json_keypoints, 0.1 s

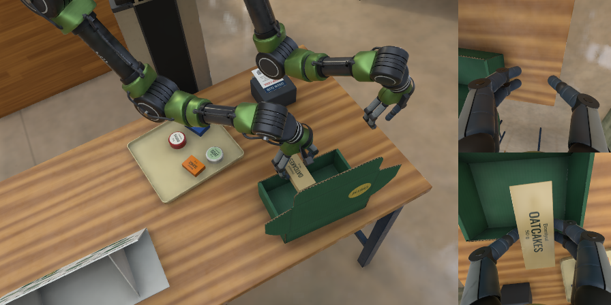R 489 218 126, 13 -3 -99, 9 -100 4, 47, tips 0 -30 144, 12 34 147, -12 35 146. L 441 499 142, 1 -17 -99, -7 98 -17, 42, tips 0 31 146, 12 -29 147, -12 -29 147. Base. Camera 1009 -48 1141, -53 9 -84, 32 94 -10
{"right": {"points": [472.9, 221.3, 245.0, 485.6, 250.7, 124.6, 491.5, 184.4, 127.5], "thumb": [0.0, -29.5, 144.4], "index": [11.5, 33.5, 146.6], "middle": [-11.5, 34.9, 145.8]}, "left": {"points": [439.7, 519.9, 260.0, 438.4, 530.0, 136.4, 442.8, 468.6, 147.2], "thumb": [0.0, 30.5, 145.8], "index": [11.5, -29.2, 146.7], "middle": [-11.5, -28.9, 146.6]}, "base": [0.0, 0.0, 0.000]}

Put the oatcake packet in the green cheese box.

{"right": {"points": [511.8, 281.3, 226.3, 530.3, 307.8, 107.8, 534.0, 255.7, 108.2], "thumb": [0.0, -18.8, 142.0], "index": [11.5, 17.8, 143.6], "middle": [-11.5, 30.1, 145.3]}, "left": {"points": [439.7, 520.0, 259.8, 438.6, 529.9, 136.2, 442.9, 468.8, 147.0], "index": [11.5, -28.6, 146.4], "middle": [-11.5, -29.2, 146.6]}, "base": [0.0, -0.2, 0.000]}
